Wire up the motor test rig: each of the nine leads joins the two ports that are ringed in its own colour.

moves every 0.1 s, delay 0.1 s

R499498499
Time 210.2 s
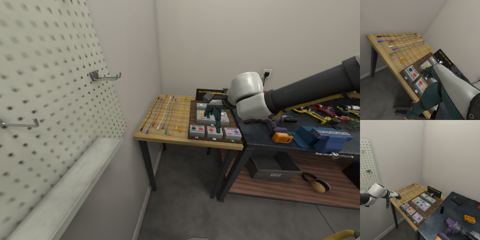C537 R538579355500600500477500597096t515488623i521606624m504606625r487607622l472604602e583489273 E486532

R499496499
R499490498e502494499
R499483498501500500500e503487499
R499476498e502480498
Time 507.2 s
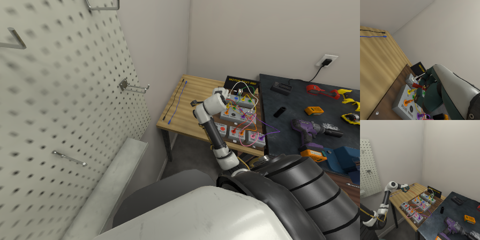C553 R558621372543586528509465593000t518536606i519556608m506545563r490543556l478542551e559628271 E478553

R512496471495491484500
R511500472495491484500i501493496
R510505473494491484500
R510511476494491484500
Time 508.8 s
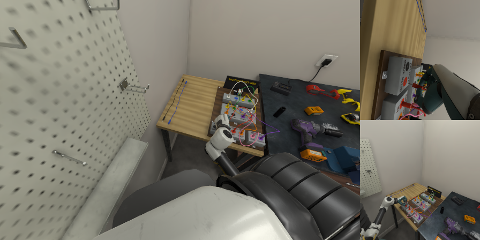C553 R570643350574559533463495593001t518535606i519556608m506546562r490543556l478542550e574623241 E478553

hold
hold
R498499500
hold
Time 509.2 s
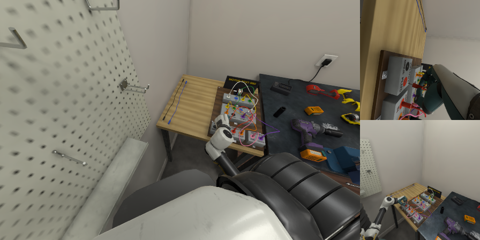C553 R570643350574559533463495593001t518535606i519556608m506546562r490543556l478542550e574623241 E478553

hold
hold
hold
hold
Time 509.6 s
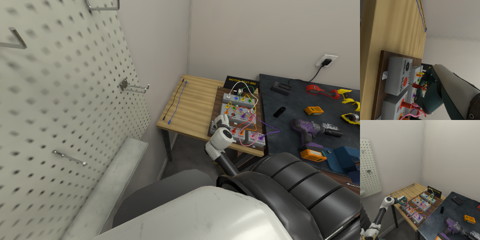C553 R570643350574559533463495593001t518535606i519556608m506546562r490543556l478542550e574623241 E478553

R500501501
R500503502
R500504502t502508496m500499501
R499504501
R498504501
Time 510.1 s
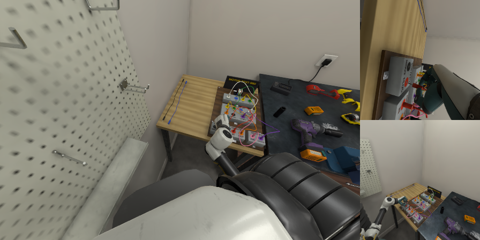C553 R570645351574559533463495593000t518535606i519556608m506546562r490543556l478542550e574623241 E478553

R498504500
R497502500
R497500499
R496499499
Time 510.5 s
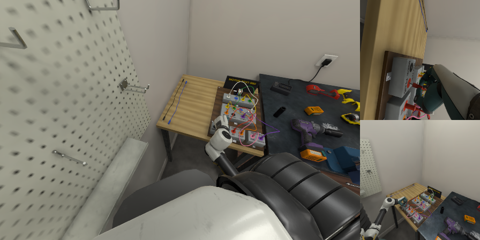C553 R570646351574559533463495593000t519535606i519556608m506545563r490543556l478542550e573624240 E478553

R495499498
R494499498
R494499498t501510495i502490494
Rt502512494i503489493
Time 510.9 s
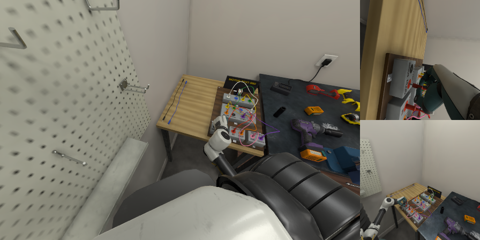C553 R569646350574559533463495593000t519535606i519556608m506545563r490543556l478542550e571624239 E478553

R498500500t502513493i503487491
Rt502515492i503485490
Rt503517491i504484489
Rt503518490i504483488
